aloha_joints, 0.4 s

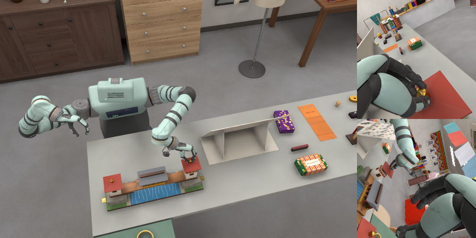R joints 123 84 -31 97 146 -92 8, 517 -184 373, 47 25 -85, 20 90 38, 38, tips 13 14 105, 18 64 105, 4 65 105. L joints 156 60 -114 84 -149 134 -91, 677 278 206, 40 17 -90, 5 -99 -16, 8, tips 14 -30 103, 19 -51 105, 3 -50 104. Torso joints 41. Base. Camera 1390 35 1445, -61 16 -78, 25 97 0
[2.715, 1.039, -1.997, 1.469, -2.604, 2.342, -1.587, 0.10, 0.014, -0.030, 0.103, 0.019, -0.051, 0.105, 0.003, -0.050, 0.104, 2.149, 1.467, -0.547, 1.691, 2.541, -1.614, 0.147, 0.47, 0.013, 0.014, 0.105, 0.018, 0.064, 0.105, 0.004, 0.065, 0.105, 0.041, 0.000, 0.000, 0.000]

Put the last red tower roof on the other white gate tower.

[2.712, 1.015, -2.013, 1.442, -2.593, 2.355, -1.608, 0.00, 0.015, -0.044, 0.098, 0.018, -0.043, 0.102, 0.003, -0.043, 0.101, 2.148, 1.467, -0.547, 1.691, 2.541, -1.614, 0.147, 0.47, 0.013, 0.014, 0.105, 0.018, 0.064, 0.105, 0.004, 0.065, 0.106, 0.041, 0.000, 0.000, 0.000]
